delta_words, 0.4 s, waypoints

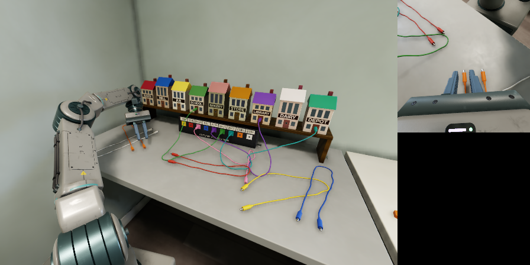R -259 375 738, 30 77 -57, -89 0 -46, 24. Base. Camera 430, 0 43 90, 100 -1 0

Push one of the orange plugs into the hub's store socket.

R right 1 down 10 away 1 tipaway 0 B500500500
